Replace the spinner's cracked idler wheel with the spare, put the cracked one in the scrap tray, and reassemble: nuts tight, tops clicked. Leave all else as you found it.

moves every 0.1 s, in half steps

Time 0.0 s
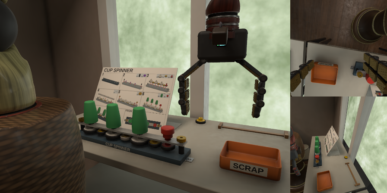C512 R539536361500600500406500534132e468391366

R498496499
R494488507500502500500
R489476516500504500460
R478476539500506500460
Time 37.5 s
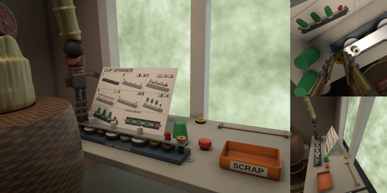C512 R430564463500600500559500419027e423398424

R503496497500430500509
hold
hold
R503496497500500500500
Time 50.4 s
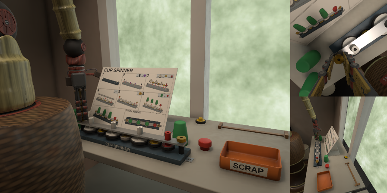C512 R431563463500600500550500413027e423398423

R501496496500392500510
R503496497500432500509
R503498497500474500500
hold
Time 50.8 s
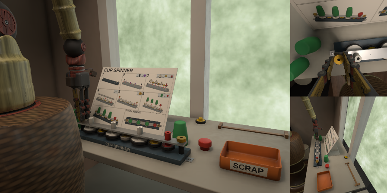C512 R431563463500600500581500442030e423398423

hold
R501496498
hold
hold
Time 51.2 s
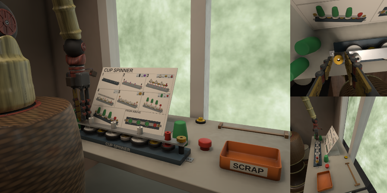C512 R431563463500600500581500441036e423398423

hold
R501498498502548501500
R501498498502598501500
R501496496500616500500
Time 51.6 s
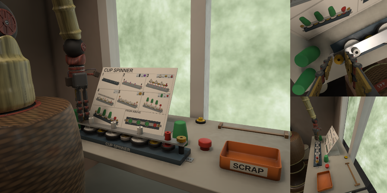C512 R431563463500600500546500411036e423398422

R501496496500616500500
R501498498500616500500
R501498498500618500500
R501498498500618500500
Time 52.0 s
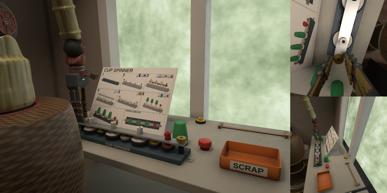C512 R431563463500600500461500408036e423398422

R501496498500616500500
R501496498500616500500
R501496498502616501500
R501498496502616501500
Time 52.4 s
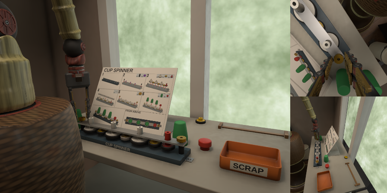C512 R431563463500600500405500470036e423398422

R501498496499616502500
R501498498499618502500
R501496498500618500500
R501496496500616500500
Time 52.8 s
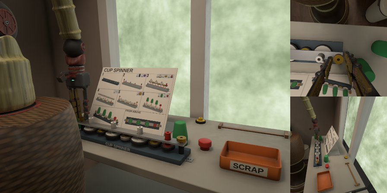C512 R431563463500600500416500554036e423398422

R501496496500616500500
R501498498500616500500
R501498498500616500500
R501498498500618500500
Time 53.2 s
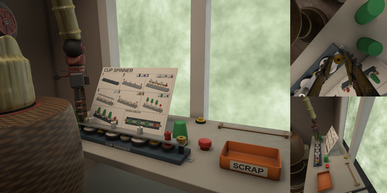C512 R431563462500600500488500599036e423398422

R501496498500618500500
R501496498502616501500
R501496496502616501500
R501498496500616500500
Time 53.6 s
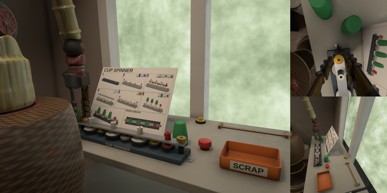C512 R431563462500600500568500573036e423398422

R501498498500608500487
R501498498500568500500
R501496498500526500500
hold
